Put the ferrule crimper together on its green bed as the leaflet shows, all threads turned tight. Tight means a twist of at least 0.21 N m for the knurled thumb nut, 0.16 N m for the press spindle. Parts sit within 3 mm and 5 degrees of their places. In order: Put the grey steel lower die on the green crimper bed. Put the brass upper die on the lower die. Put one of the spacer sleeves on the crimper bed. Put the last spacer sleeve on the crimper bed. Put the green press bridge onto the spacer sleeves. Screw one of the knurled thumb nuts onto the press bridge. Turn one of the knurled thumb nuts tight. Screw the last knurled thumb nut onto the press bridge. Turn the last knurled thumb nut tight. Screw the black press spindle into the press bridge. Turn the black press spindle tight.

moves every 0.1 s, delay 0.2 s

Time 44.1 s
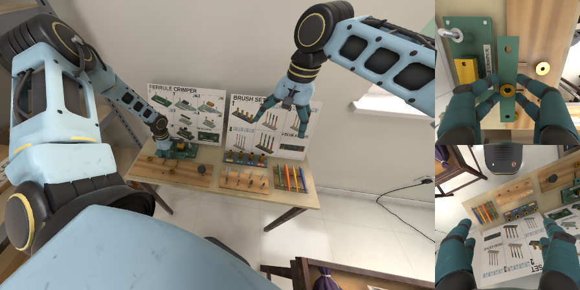C552 R546573331500600500414500551112t519434631i519566631m481566631r481434631e582529264 L441647358500600500484500401022t519520630i519481630m481481631r481520631e426525323

L511497523
L506500511
hold
hold
hold
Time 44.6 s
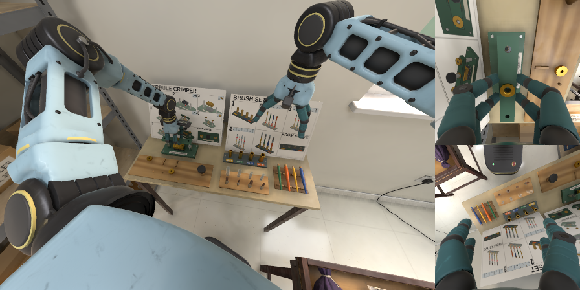C552 R546573331500600500414500551112t519434631i519566631m481566631r481434631e582529264 L447641372500600499485499401022t519519630i519481630m481481631r481520631e428528325

hold
L500501499
L499504498
L499508498
L499512498
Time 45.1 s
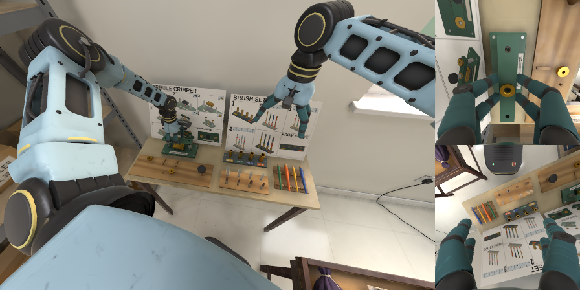C552 R546573331500600500414500551112t519434631i519566631m481566631r481434631e582529264 L448641373500600500484500401022t519519630i519481630m481481631r481520631e428528325

L500514498
L500515499
L500512498
L500508498
L501504498
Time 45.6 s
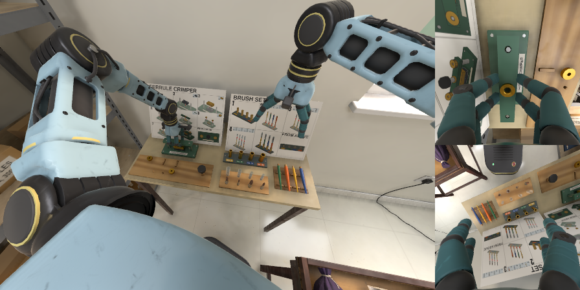C552 R546573331500600500414500551112t519434631i519566631m481566631r481434631e582529264 L447646373500600500484500401022t519519630i519481630m481481631r481520631e429532327

hold
hold
hold
hold
L500499499t500494498i500510497m500510497r500490497
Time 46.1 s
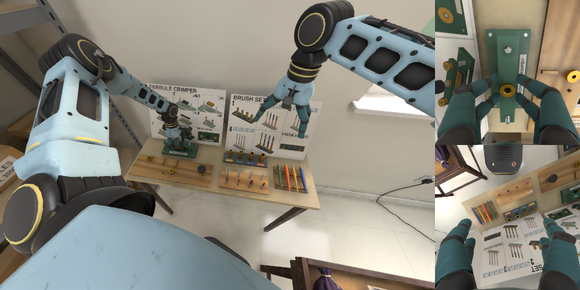C552 R546573331500600500414500551112t519434631i519566631m481566631r481434631e582529264 L448649373500600500484500401022t519519630i519481630m481481631r481520631e429534328

Lt500499500i500499500m500499500r500499500
Lt500502500i500498500m500498500r500502500
Lt500504500i500496500m500496500r500504500
Lt500506500i500494500m500493500r500506500
Lt500506500i500494500r500506500
Lt500504500i500496500m500496500r500504500
Lt500501500
L500493497500499500500
